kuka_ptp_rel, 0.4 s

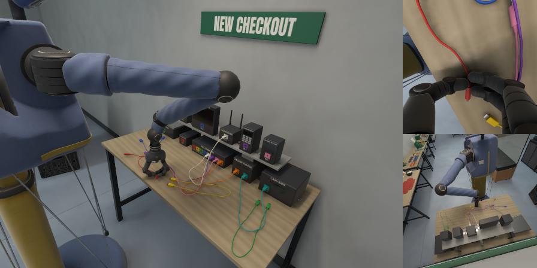R joints 89 41 -134 131 -54 -28 -162, 448 -229 9, 0 0 -100, 89 -47 0, 0, tips 0 -13 158, 15 6 160, -15 12 160. Torso joints 825. Base. Camera -145 -1050 787, 68 58 -45, 67 -74 6

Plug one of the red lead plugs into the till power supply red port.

PTP_REL {A1 -1.54, A2 1.02, A3 1.99, A4 -0.27, A5 -1.44, A6 -0.30, A7 -0.59}
SET_torso({t1 -1.3})
